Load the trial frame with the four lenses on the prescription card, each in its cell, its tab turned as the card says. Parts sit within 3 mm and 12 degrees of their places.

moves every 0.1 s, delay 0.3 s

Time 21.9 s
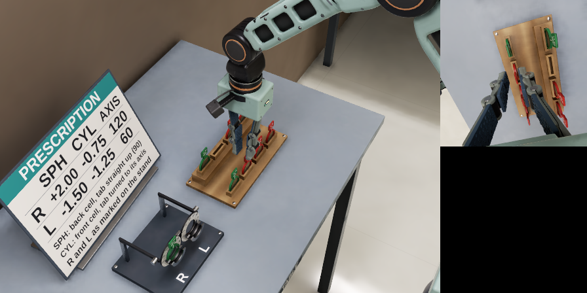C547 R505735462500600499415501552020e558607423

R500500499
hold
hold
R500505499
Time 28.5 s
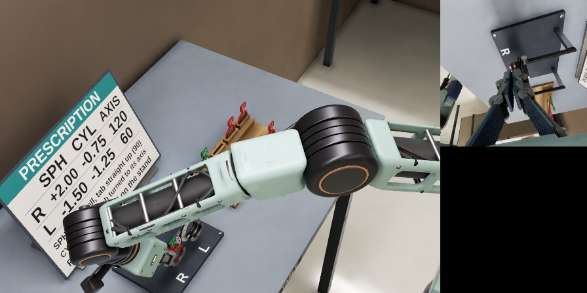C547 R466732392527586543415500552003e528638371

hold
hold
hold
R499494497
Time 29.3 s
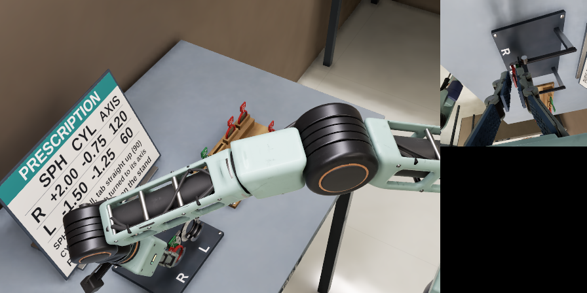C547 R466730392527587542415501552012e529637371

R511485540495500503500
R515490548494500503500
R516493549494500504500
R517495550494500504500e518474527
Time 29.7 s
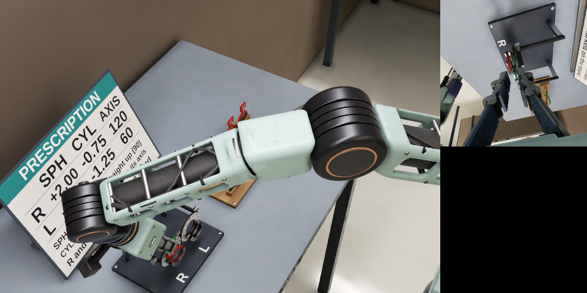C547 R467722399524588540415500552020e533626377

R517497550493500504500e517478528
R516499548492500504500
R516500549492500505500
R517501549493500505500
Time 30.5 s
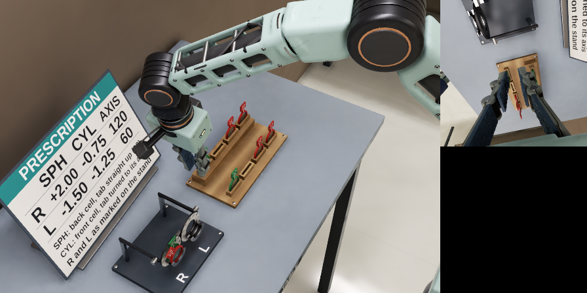C547 R482719442512597520414500552020e547609404

R517507548494500504500
R517509548494500504500
R517510547495500504500
R515512542496500503500
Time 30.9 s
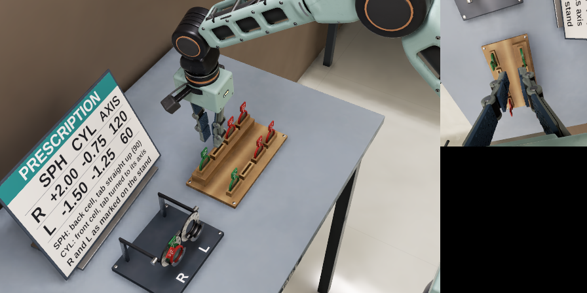C547 R489721463506599508414500552020e553610420

R511513533497500502500
R507512521
R503510510
R501506503
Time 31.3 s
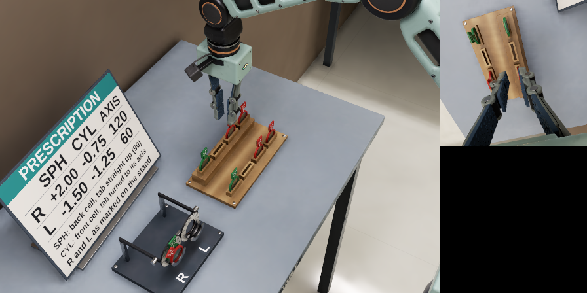C547 R496726482501600501414500552020e556615433

hold
hold
hold
R501505500
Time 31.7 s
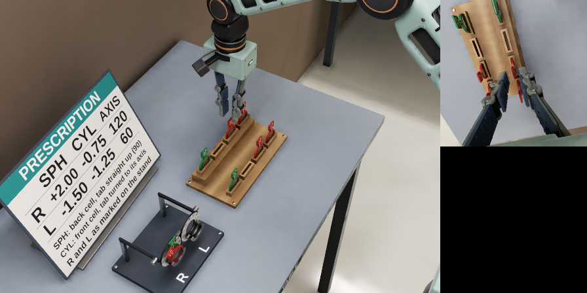C547 R497730486500600500414500552020e556617435

R501510500499500500500
R501512500
R500509500e496504500
R500506500e496502498
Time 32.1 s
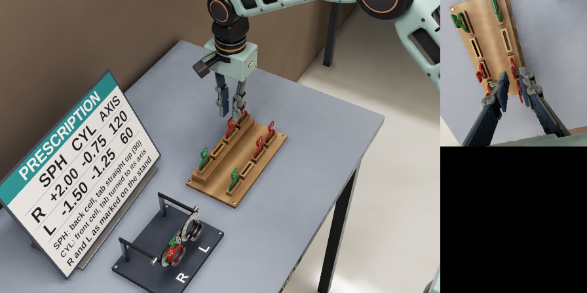C547 R498732486500600500414500552020e555618436

R500504500
hold
hold
R499500500500500500480
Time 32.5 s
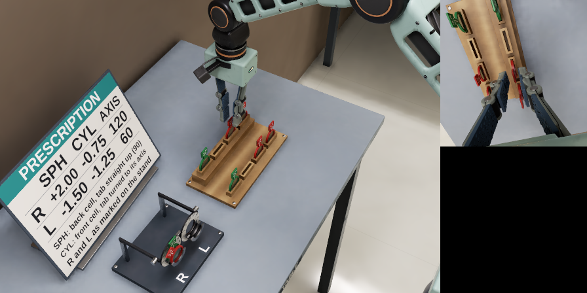C547 R498735486500600499415500552020e554619436

hold
R500500500
hold
hold
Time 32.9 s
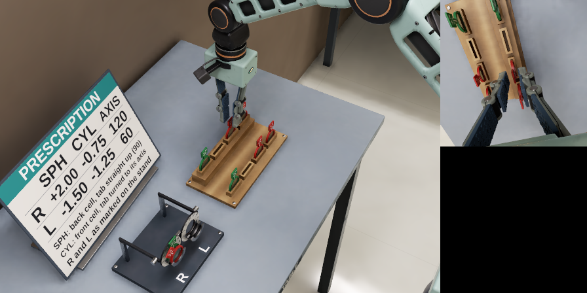C547 R497735486500600499415500552011e554619436

hold
R500494500
R500488498
R499483492
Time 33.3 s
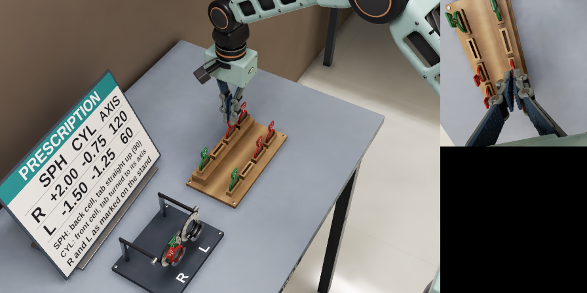C547 R497735486500600499415500552002e554619436

R497481484
R495481471
R493483459
R491484452
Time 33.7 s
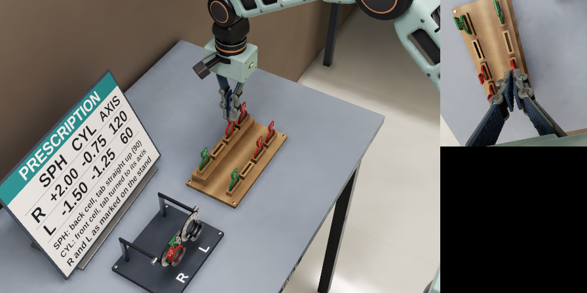C547 R497728483500600499415500552002e556615433

R491486451
R491488451
R490489449
R489490450
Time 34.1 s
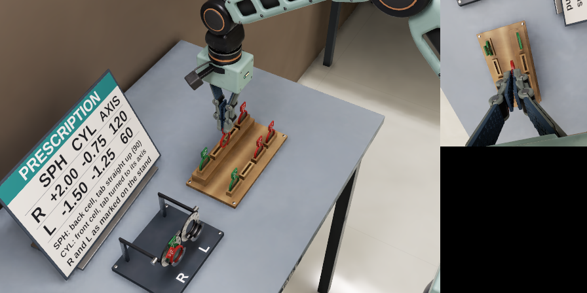C547 R493721463500600500414500552002e557607422

R489492450
R488494450
R487496451
R486500452
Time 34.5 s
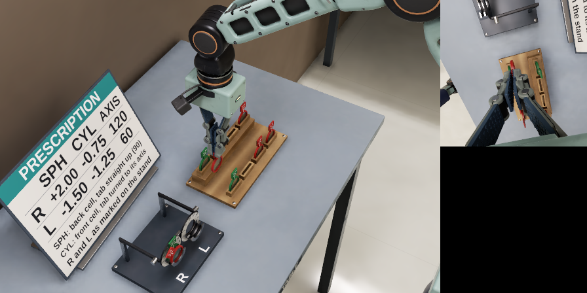C547 R489717441500600500415500552002e558601412

R485504456
R485510466
R487514478e487509489
R490513489e489509494
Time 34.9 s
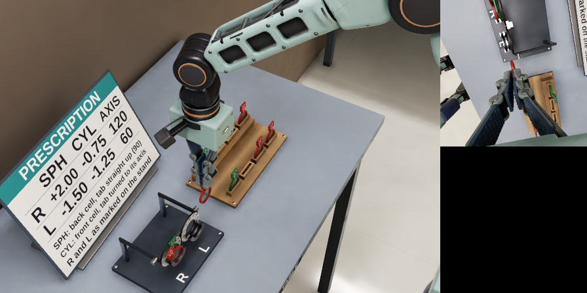C547 R483717421500600500415500552002e556601403

R494510497
R497505501
hold
R500500500
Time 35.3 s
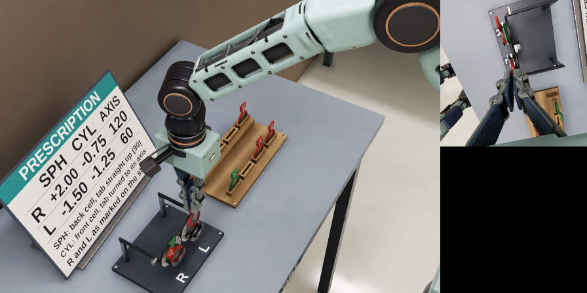C547 R478722415501600500414501552002e551605401

hold
hold
R499502500500501500500
R498503500
R498505500
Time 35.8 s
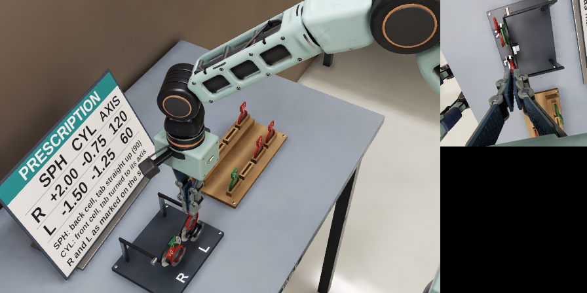C547 R478723415500600500414500552002e551605401

R500505500
R500505500
R500505500
R500506500
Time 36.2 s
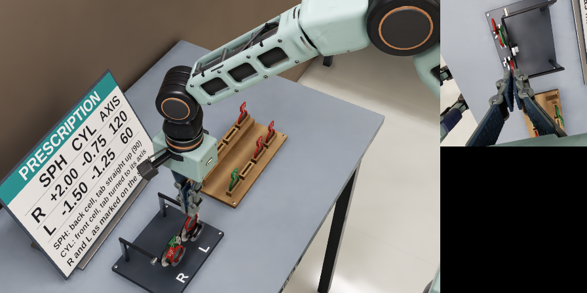C547 R478724415500600500415500553002e550606401

R500506500
R500505500
R500505500
R500505500
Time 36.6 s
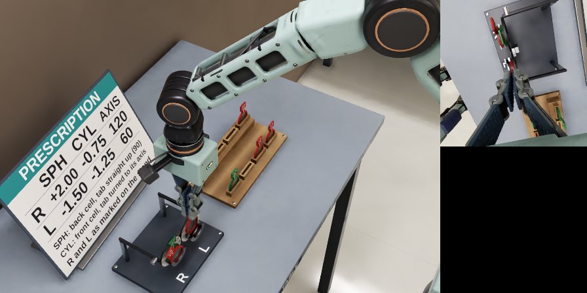C547 R478727415500600500415500553002e549607401

R500505500
R500503500
hold
R500502500
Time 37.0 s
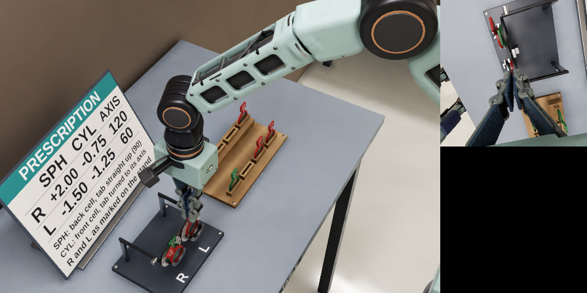C547 R478729415500600500415500553002e548608402

hold
R500502500500500500510
R500501500500500500506
R500500500
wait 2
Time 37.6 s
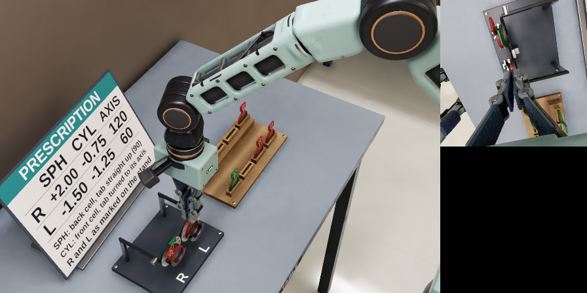C547 R478729415500600500415500553009e548608402

hold
hold
hold
R500493500
R501487502
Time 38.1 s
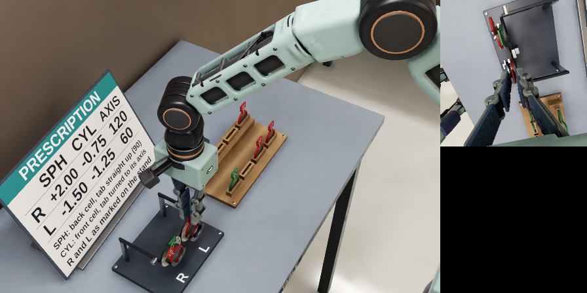C547 R478729415500600500415500553012e548608401

R507488513
R515493525500500500508
R521498536
R525502542
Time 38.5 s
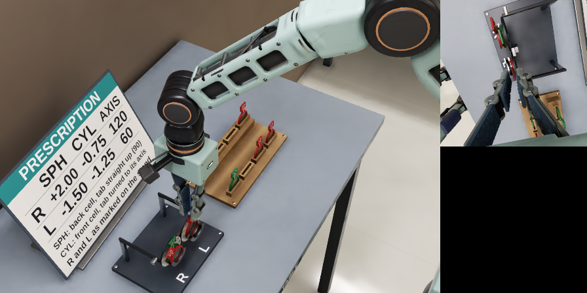C547 R479725417500600500415500553012e550606402

R526504545
R526505545
R526506545
R527507545
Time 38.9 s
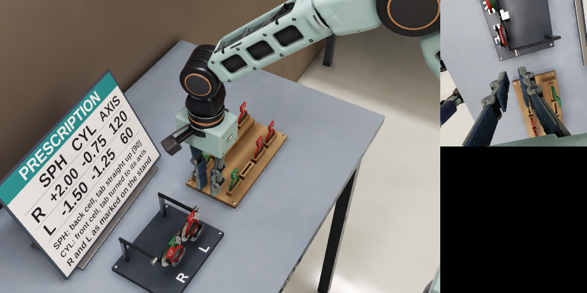C547 R489725434500600500415500553020e556603410

R527508545
R526508545
R525509544e505505519
R525510544
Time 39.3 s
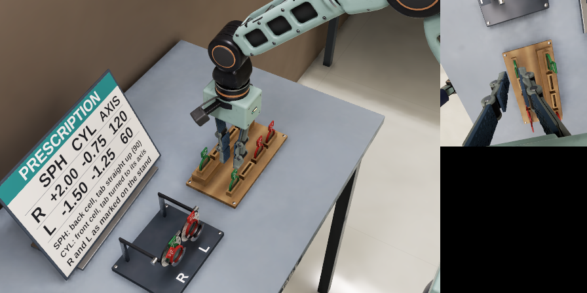C547 R501728454500600499415500553020e560603419

R522510538
R519510531
R512509520
R507508512
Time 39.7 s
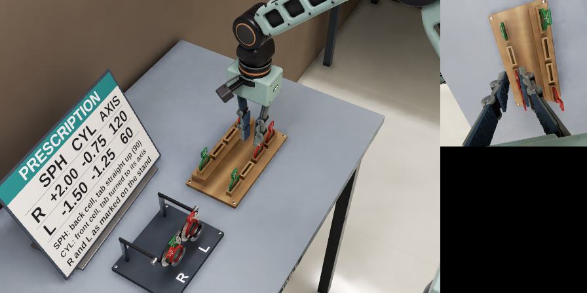C547 R511732472500600499415500553020e563606428

hold
R501501501
hold
hold
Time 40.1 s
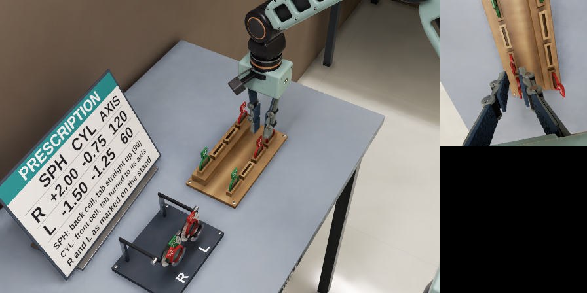C547 R515736478500600499415500553020e563608432

R499505500
R499510500
R499512500501499499500
R500510499
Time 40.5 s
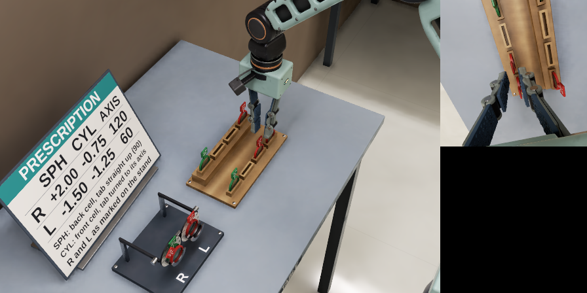C547 R515736478500600499415500553020e563608432

R500507499500500500500
hold
R500501501
hold
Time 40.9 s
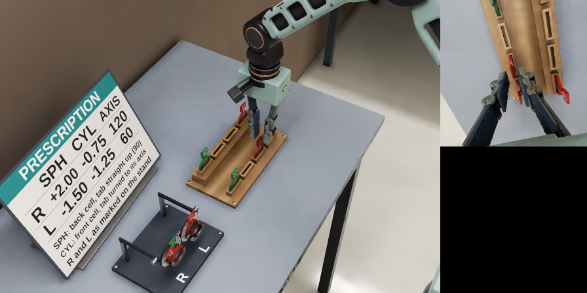C547 R515740478501600500414501552020e561610433

R500501500500500500480
hold
hold
hold
hold
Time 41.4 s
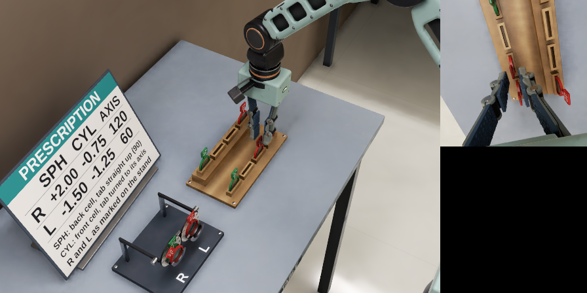C547 R515741478500600500415500552015e561611434

hold
hold
hold
R500494500
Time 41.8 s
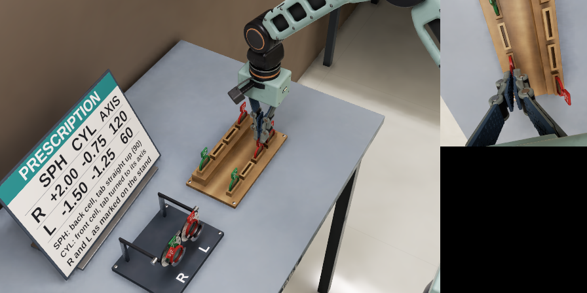C547 R515741478500600500415500552002e561611434

R500486499
R498476495499500501500
R495469488497500502500
R489468476494500503500
R484473464492500504500
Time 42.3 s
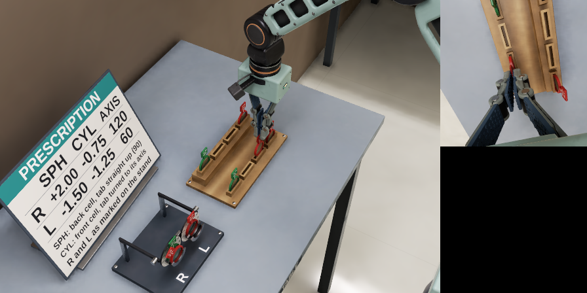C547 R514735477500600499415500552002e563608432

R480480457490500505500
R479485454488500507500
R478490454487500507500
R477493453487500507500e502498498
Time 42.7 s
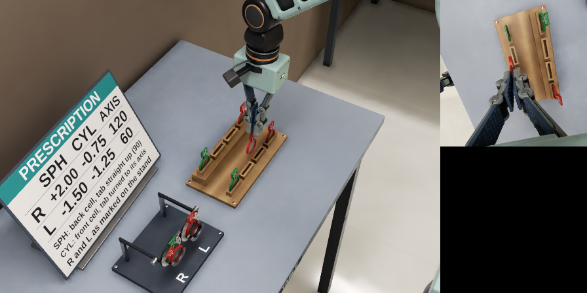C547 R508723463494599489415500552002e569601427

R476496452488500507500
R476499453488500507500
R477503456489500507500
R476506459490500506500
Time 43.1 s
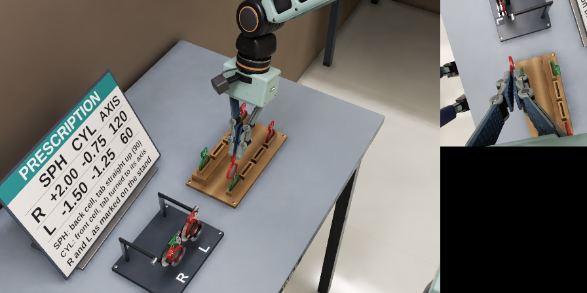C547 R498720442484595472415501552002e570600426

R479509468493500505500
R482512476495500503500
R489511488497500502500
R493509496
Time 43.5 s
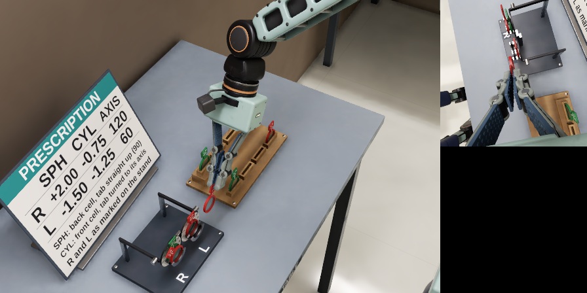C547 R488722425476588459415501552002e567603429

R497505500
hold
hold
hold
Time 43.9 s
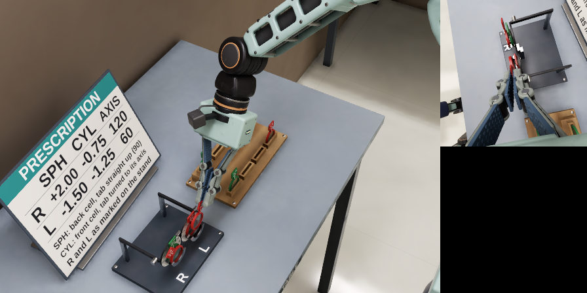C547 R484726422474586457414501552002e564606431

R500501500
R499502499
R499503498
R499503497
R499504497
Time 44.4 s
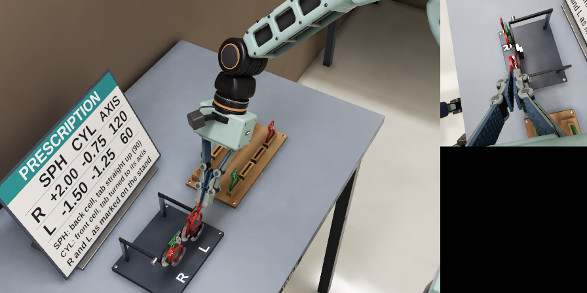C547 R484726422474586457415501552002e564607431

R499505499
R500505500
R500505501
R500505500
